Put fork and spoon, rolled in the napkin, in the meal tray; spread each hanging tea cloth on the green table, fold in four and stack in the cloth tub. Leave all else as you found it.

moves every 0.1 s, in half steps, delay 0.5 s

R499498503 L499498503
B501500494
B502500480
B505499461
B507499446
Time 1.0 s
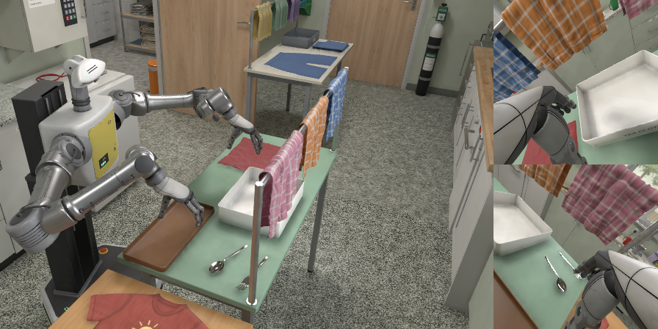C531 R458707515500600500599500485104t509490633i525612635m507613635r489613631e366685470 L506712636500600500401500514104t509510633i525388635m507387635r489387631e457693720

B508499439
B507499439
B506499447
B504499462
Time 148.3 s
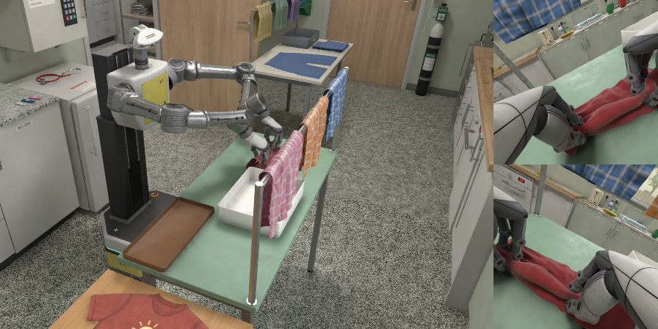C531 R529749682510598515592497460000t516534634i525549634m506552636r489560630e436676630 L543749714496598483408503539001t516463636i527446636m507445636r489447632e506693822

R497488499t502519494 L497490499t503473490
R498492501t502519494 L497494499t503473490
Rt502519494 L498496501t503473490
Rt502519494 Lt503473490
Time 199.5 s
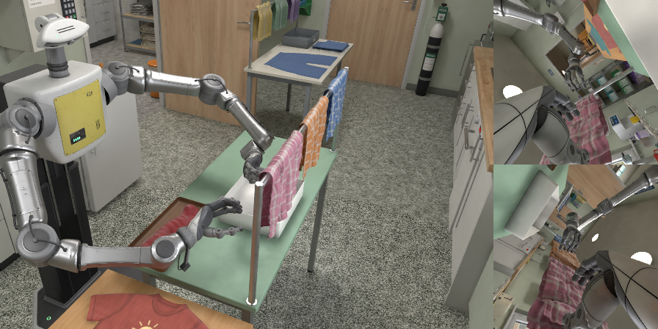C531 R503695498599489503495478597059t512513634i525588635m506589635r488589631e368700471 L529699558567491427573519565059t512487634i525411636m507412635r488411631e470662672

R529498491 L527498485
R529498493 L525498486500502500500
R525498500500496500500 L517496482499506498500e504502440
R518496511499492498500 L505496477499508498500e504502440
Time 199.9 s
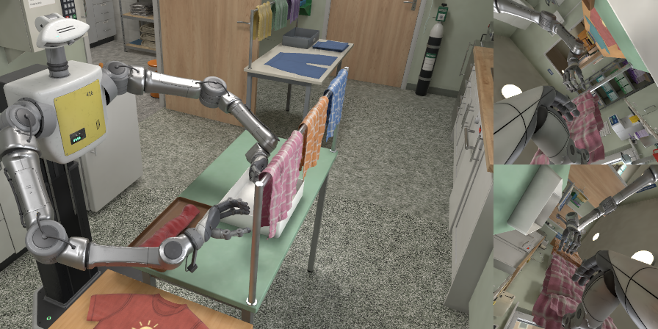C531 R509695496599489502495478598059t512513634i525588635m506589635r488589631e374698473 L535699554567491427573519565059t512487634i525411636m507412635r488411631e472661663

R511496522499488498500 L492496475499510498500e502506447
R507492527499486496500 L482494476499512496500e499502452
R502494531499486496500 L479494480499514496500e498502450
R500496527497490497500 L482494483499512498500
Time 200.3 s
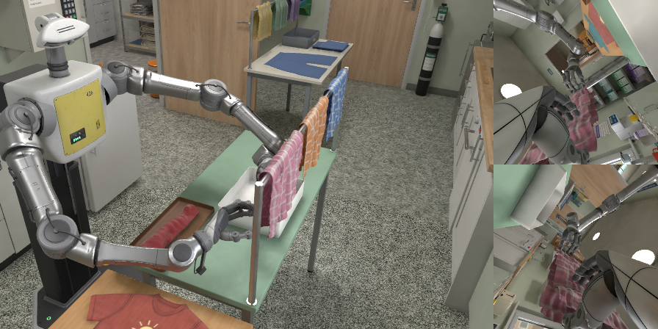C531 R516695495599489504494478597059t512513634i525588635m506589635r488589631e381695476 L541699550566491425575519563059t512487634i525411636m507412635r488411631e473661655

R498498520497492499500 L485496486499508498500
R498496513499494498500 L487498492499506498500
R496496508
hold
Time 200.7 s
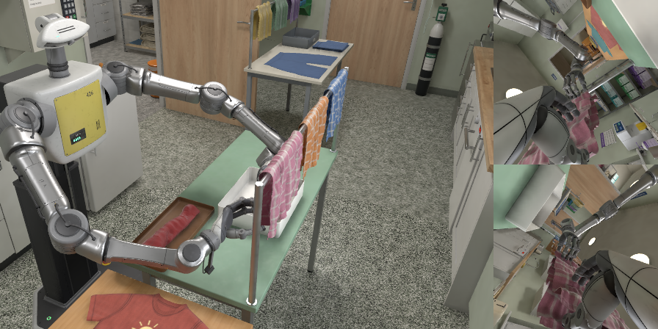C531 R518695500598487513485479597059t512513634i525588635m506589635r488589631e387693478 L538698545559489420581518556059t512487634i525411636m507412635r488411631e473661646

hold
hold
hold
hold
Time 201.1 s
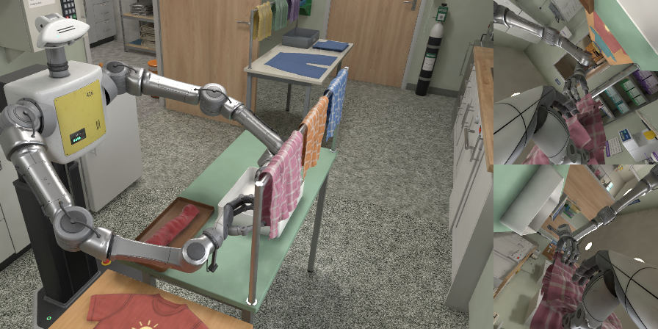C531 R518695503598486517480480596059t512513634i525588635m506589635r488589631e389692479 L536698543554488417583517552059t512487634i525411636m507412635r488411631e473661643

hold
L496496501
hold
hold
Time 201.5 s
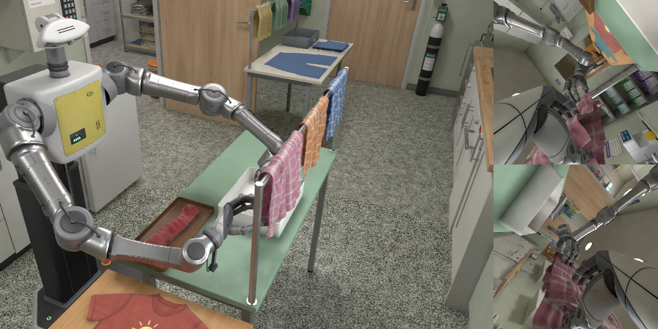C531 R518695503598486517481480596059t512513634i525588635m506589635r488589631e388692479 L536698543555488417583517552059t512487634i525411636m507412635r488411631e473661643

hold
hold
hold
Rt501504500i500497500m500497500r500497500 Lt501497500i500503500m500503500r500503500
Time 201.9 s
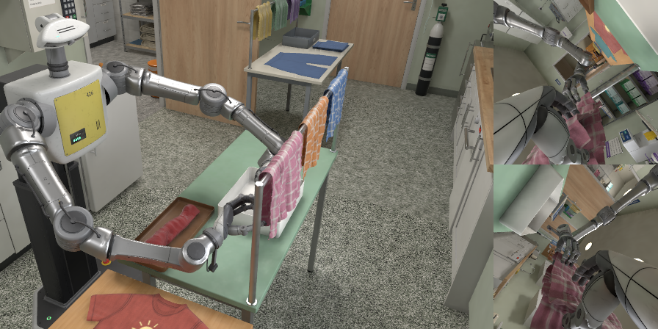C531 R518695503598486517481480596059t512513634i525588635m506589635r488589631e388692479 L536698543555488417583517552059t512487634i525411636m507412635r488411631e473661644

Rt501505500i500495500m500495500r500495500 Lt501495501i500505500m500505501r500505500
Rt501505500
Rt501504500i500495500m500495500r500495500 Lt501496500i500505500m500505500r500505500
Rt501504500i500495500m500495500r500495500 Lt501496500i500505500m500506500r500505500
Ri500495500r500495500 Lt501496500i500505500m500506500r500505500
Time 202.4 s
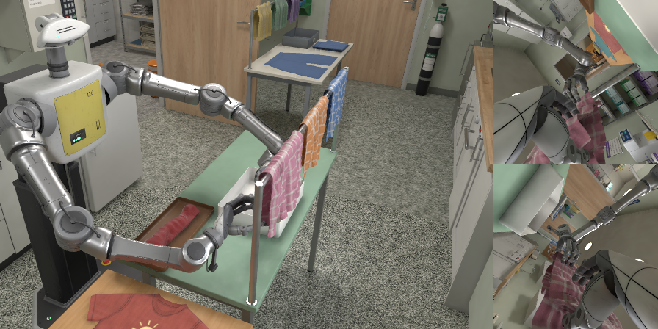C531 R518695503598486517481480596059t512513634i525588635m506588635r488589631e388692479 L536698543555488417583517552059t512487634i525411636m507412635r488411631e473661644

Rt501504500i500495500m500496500r500495500 Lt501496500i500506500m500505500r500505500
Rt501504500i500495500m500496500r500495500 Lt501496500i500506500m500506500r500505500
Ri500495500m500496500r500495500 Lt501496500i500506500m500506500r500505500
Rt501504500i500495500m500496500r500495500 Lt501496500i500506500m500506500r500505500
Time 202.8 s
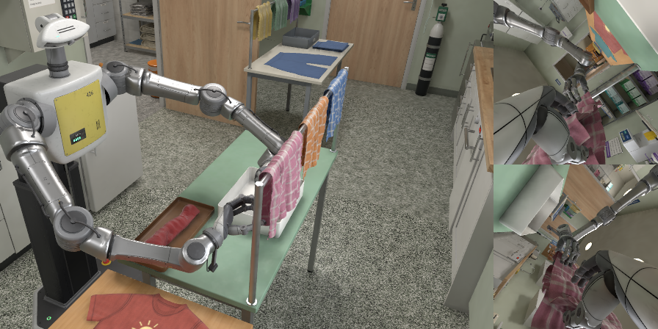C531 R518695503598486517481480596048t513519634i525582635m506583635r488583631e388692479 L536698543555488417583517552048t513481634i525417636m507418636r488417631e473661644

Rt501504500i500495500m500496500r500495500 Lt501496500i500506500m500506500r500505500
Ri500495500m500496500r500495500 Lt501496500i500506500m500506500r500505500
Rt501504500i500495500m500496500r500495500 Lt501496500i500506500m500506500r500505500
Rt501504500i500495500m500496500r500495500 Lt501495500i500506500m500506500r500505500
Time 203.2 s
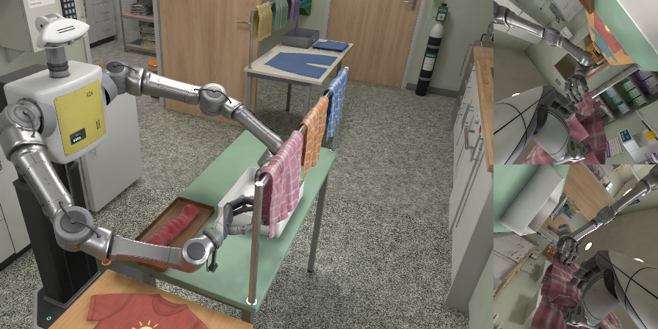C531 R518695503598486517481480596037t514523634i525576635m506577635r488577631e388692479 L536698543555488417583517552036t514477634i525424636m506425636r488423631e473661644

Ri500495500m500496500r500495500 Lt501495500i500506500m500506500r500505500
Rt501504500i500495500m500496500r500495500 Lt501495500i500506500m500506500r500505500
Rt501504500i500495500m500496500r500495500 Lt501495500i500506499m500506499r500505500
Ri500495500m500496500r500495500 Lt501495500i499507499m500506499r500505500
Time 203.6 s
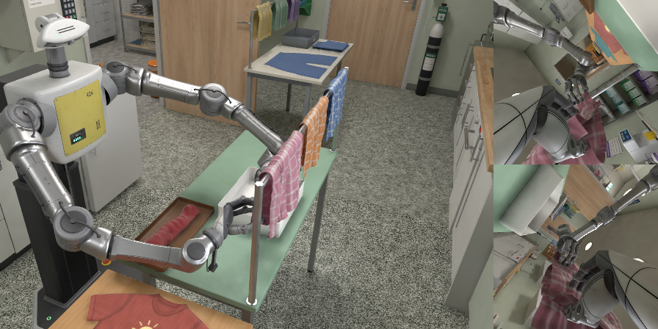C531 R518695503598486517481480596028t515527634i525570635m506572635r488571631e388692479 L536698543555488417583517552024t515472634i525432636m506432636r488429631e473661644

Rt501504500i500495500m500496500r500495500 Lt501495500i499506500m500506500r500505500
Rt501504500i500495500m500496500r500495500 Lt501495500m500505500r500505500
Rt501504500i500495500m500496500r500495500 Lt501495500i500505499m500505500r500505500
Rt501504500i500494499m500496500r500495500 Lt501495500i500505499r500505500
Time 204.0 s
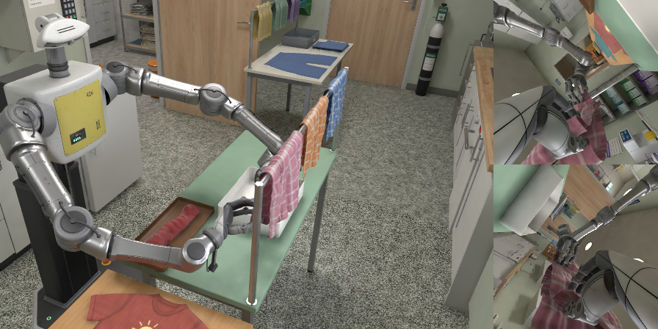C531 R518695503598486517481480596018t515532634i525564635m506567635r488565631e388692479 L536698543555488417583517552011t516466634i525439636m506440636r488435631e473661644

Rt501504500i500494499m500495500r500495500 Lt501494500r500505500
Rt501504500m500495500r500495500 Lt500497499i500501500r500505500
Rt501504500m500495500 Lt501487496i498507498m499506497
Rt501505500m500495500 Lt503476490i496513494m499509495
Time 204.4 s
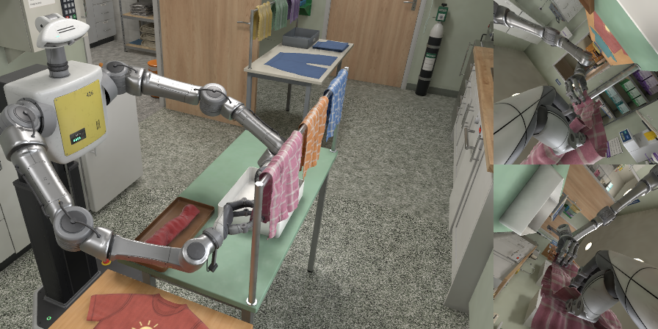C531 R518695503598486517481480596008t516536634i525558636m506563635r488559631e388692479 L536698543555488417583517552000t517461634i525445636m507446636r488441631e473661644

Rt501505500m500495500 Lt504468486i495517492m499511494
Rt501506500 Lt504469486
Rt501507499 Lt504470487
Rt502513496i498494498m500496498 Lt504470487
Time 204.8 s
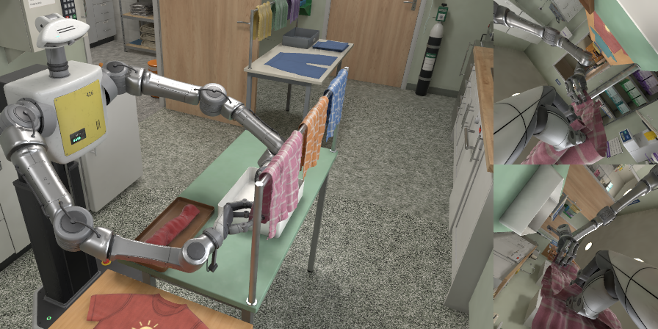C531 R518695503598486517481480596000t517540634i525553635m506557635r488553632e388692479 L536698543555488417583517552000t517461635i526446636m507446637r488447632e473661644

Rt503524491i496487495m500492496 Lt504470487i495515493
Rt504532485i495482492m499489494 Lt504470487
Rt504532485 Lt504470487
Rt504531486 Lt504470487
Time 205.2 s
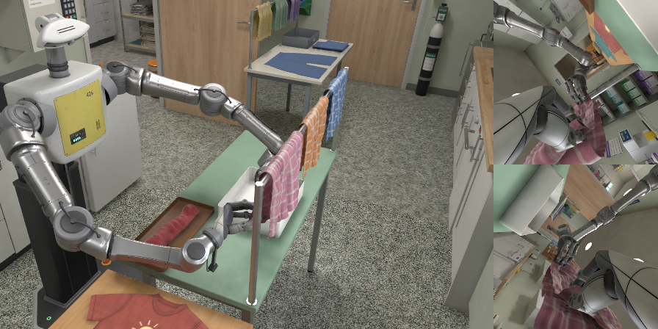C531 R518695503598486517481480596000t517541636i526554636m506554636r488552631e388692479 L536698543555488417583517552000t517459634i526448635m507447636r488449631e473661644

Rt504530486 L494496502t504470487
Rt504530486 Lt504470487
R495496504t504530486 Lt504470487
Rt504530486 L494498502t504470487
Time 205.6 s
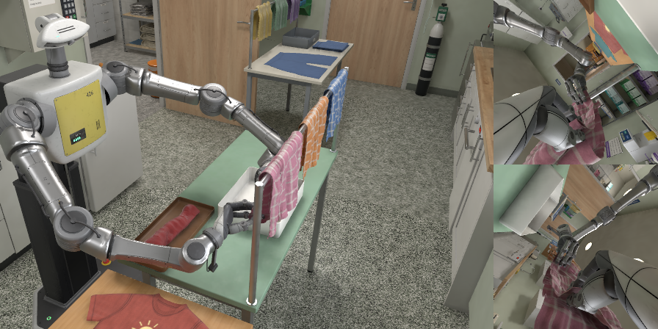C531 R518695503598486517481480596000t517543635i524553635m506552636r488552631e388692479 L536698543555488417583517552000t517459635i526447635m507447636r488449631e473661644

R494498502t504530486 Lt504470487
R494498502t504530486 L494496502t504470487
R494496502t504530486 L494496502t504470487
Rt504530486 L494496502t504470487
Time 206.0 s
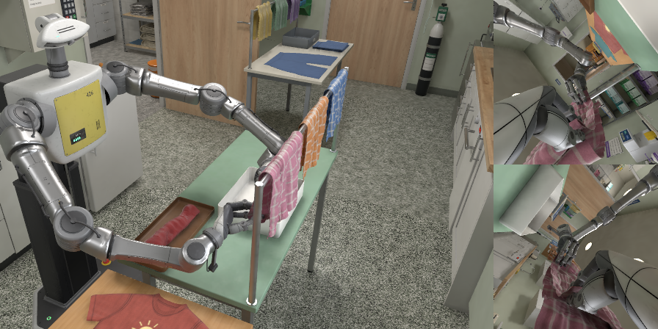C531 R518694504598486517481480596000t517544635i524554636m505552636r488552631e388692479 L536698543555488417583517552000t517458635i526447635m507447636r488449631e473661644

Rt504530486 Lt504470487
R494498502t504530486 L494496502t504470487
Rt504530486 Lt504470487
R494496502t504530486 L494496502t504470487
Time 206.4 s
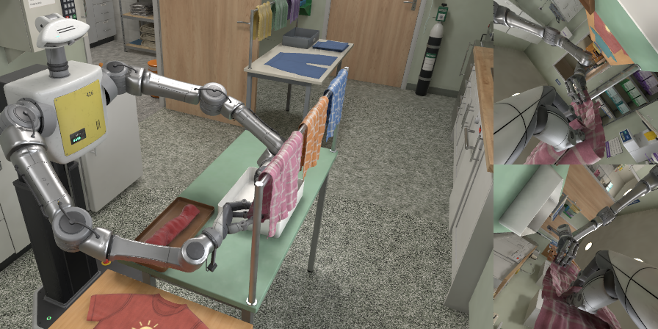C531 R517694504598486517481480596000t517544635i524554636m505552636r488552631e388693479 L536698543555488417583517552000t517458635i526447635m507447636r488449631e473660645

Rt504530486 Lt504470487
Rt504530486 L494498502t504470487
R497498503t504530486 Lt504470487
Rt504530486 Lt504470487
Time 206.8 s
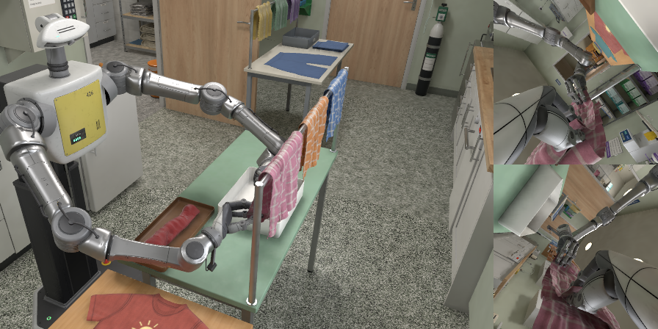C531 R517694504598486517481480596000t517544635i524554636m505552636r488552631e387693479 L535698543555488417583517552000t517458635i526447635m507447636r488449631e473660645

Rt504530486 L497496503t504470487
R496496501t504530486 Lt504470487
Rt504530486 L496496501t504470487
Rt504530486 Lt504470487
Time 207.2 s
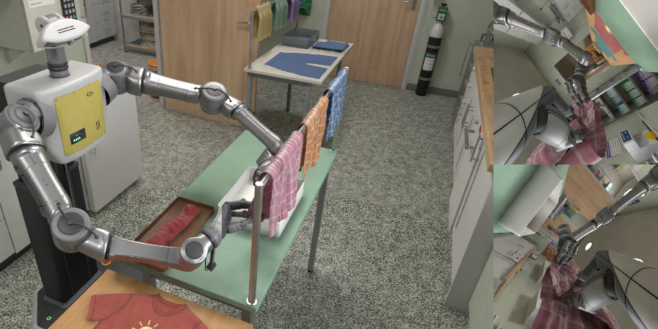C531 R517694504598486517481480596000t517544635i524554636m505552636r488552631e387693478 L535698543555488417583517552000t517458635i526447635m507447636r488449631e473660645

R496498501t504530486 Lt504470487
Rt504530486 Lt504470487
Rt504530486 Lt504470487
Rt504530486 Lt504470487
Rt504530486 Lt504470487
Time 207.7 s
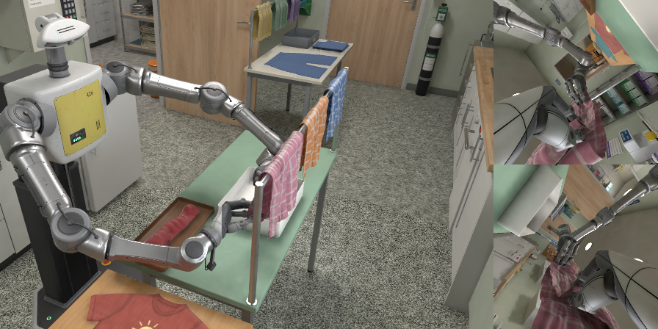C531 R517694504598486517481480596000t517544635i524554636m505552636r488552631e387693478 L535698543555488417583517552000t517458635i526447635m507447636r488449631e473660646

R494498502t504530486 Lt504470487
Rt504530486 Lt504470487
Rt504530486 Lt504470487
Rt504530486 Lt504470487
Rt504530486 Lt504470487
Rt504530486 Lt504470487
R497496503501500502500t504530486 L495496504499498503500t504470487
R492494502503500503500t504530486 L491494505497498505500t504470487
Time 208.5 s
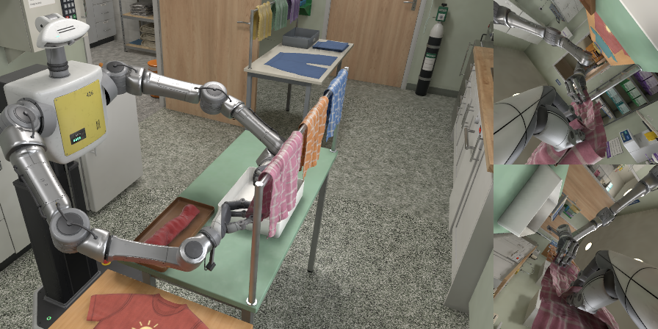C531 R516694504598486517481480596000t517544635i524554636m505552636r488552631e386693478 L535698543555488417583517552000t517458635i526447635m507447636r488449631e473660646

R486490502508498506500t504530486 L488492508495496510500t504470487
R480488504511498507500t504530486 L482488510492494513500t504470487
R477486506511500509500t504530486 L478486511487490519500t504470487
R473484507514500510500t504530486 L475482514486490521500t503470487
R473482507516500512500t504530486 L473482515487490523500t503471487
R472482505516500512500t504530486 L473480515485490526500t503471487
R472482505516500512500t504530486 L475480514485488526500t503471487
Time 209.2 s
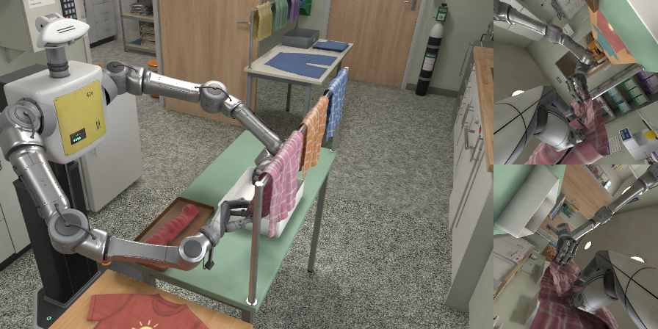C531 R515693504598488517481476595000t517544635i524554636m505552636r488552631e384693476 L534697544557489419581523554000t517458635i526447635m507447636r488449631e473660650

R470482505516498512500t504530486 L475480514485488524500t503471487
R470480505516498512500t504530486 L473478515487490523500t503471487
R470480505517500513500t504530486 L474478517489492525500t503471487
R470478505518500515500t504529486 L474476517490492526500t503471487
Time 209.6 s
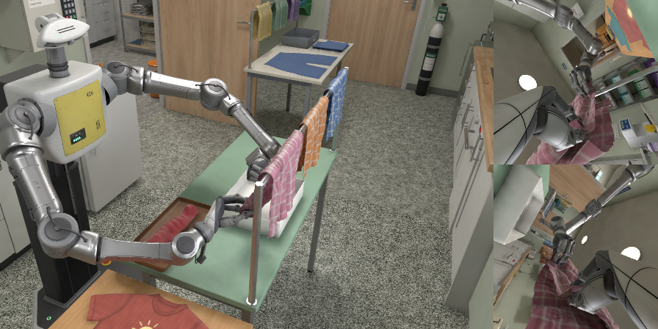C531 R510691505599495516483465592000t517544635i524554636m505552636r488552631e378694473 L529694547565492424572540557000t517458635i526447635m507447636r488449631e472661660

R470476505518498515500t503529486 L476474516490492528500t503471487
R470478504519498513500t503529487 L476476518490494528500t503471487
R470476504519500513500t503529487 L476474516490494528500t503471487
R472476503518500515500t503529487 L476474518492492528500t503471487
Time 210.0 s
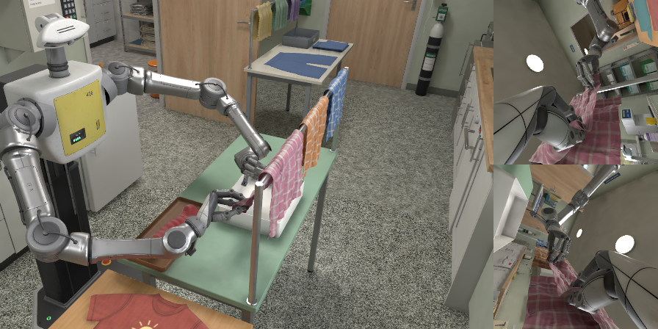C531 R505688506599502516486453587000t517544635i524554636m505552636r488552631e372695469 L525690550572497430558558557000t517458635i526447635m507446637r488449631e470664669

R471474501518500515500t503529487 L475472519492494528500t503471487
R470472504518500515500t503529487 L475472521492496528500t503471487
R469472502520500517500t503529487 L477470520492496528500t503471487
R469472502521500518500t503528487 L479468519492496528500t503472487
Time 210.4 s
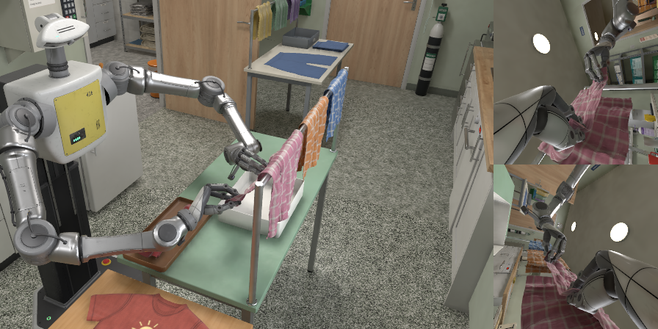C531 R499684508598510518491441580000t517544634i524554636m505552636r488552631e366695466 L520686553574508434542572556000t517458634i526447635m507446637r488449631e468665677

R468470500521502518500t503528486 L479466519492498528500t503472487e492490526
R477476499513502513500t503528486 L485476518494498521500t503472487
R486488496t503528486 Lt503472487
Rt503528487 Lt503472487
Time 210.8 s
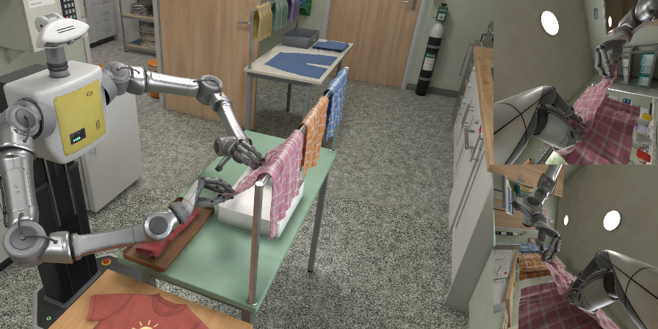C531 R494679509596519520498431572000t518545634i525555636m505552636r488552631e361694463 L515681556574520435524581553000t517457634i526447635m507446637r488449631e465666684

R498500492500502500500t503528487 L504498507t503472487
Rt503528487 Lt503472487
Rt503528487 Lt503472487
Rt503528487 Lt503472487
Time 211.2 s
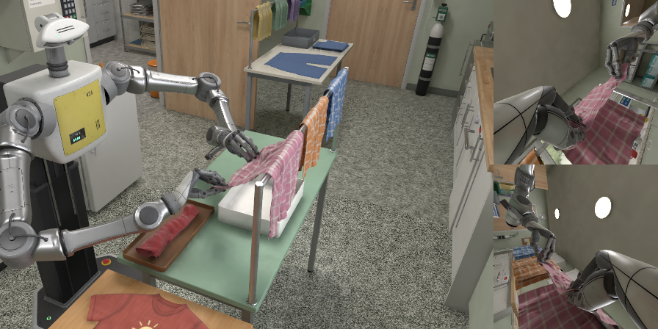C531 R489674511594527523506423563000t518546634i525555636m505553636r488552631e358692461 L511676559570530435509586550000t517457634i526446636m507445637r488449631e464665688

Rt503528487 Lt503472487
Rt503528487 Lt503472487
Rt503528487 Lt503472487
R492490496503502503500t503528487 L498492507499498504500t503472487
